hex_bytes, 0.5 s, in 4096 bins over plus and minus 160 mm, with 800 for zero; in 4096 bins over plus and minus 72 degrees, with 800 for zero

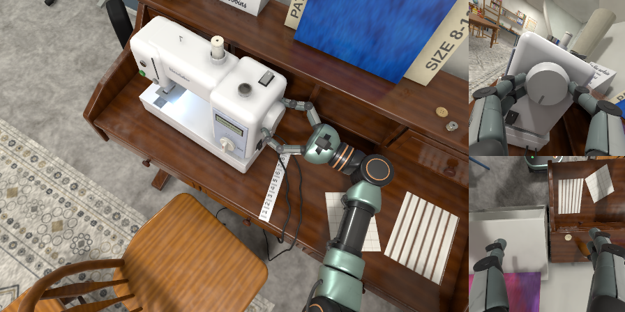R 687 367 114, 0 100 0, -86 0 51, 126, tips 0 -75 146, 12 74 147, -12 74 147. L 109 598 356, -82 0 57, 52 -41 75, 63, tips 0 41 145, 12 -38 147, -12 -38 147. Camera 822, 2 92 40, 100 -2 0

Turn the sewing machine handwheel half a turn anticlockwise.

8008018008008008000008008008008008008008008008007FF8007CE80080080076A8009518378006E382F8006D482F
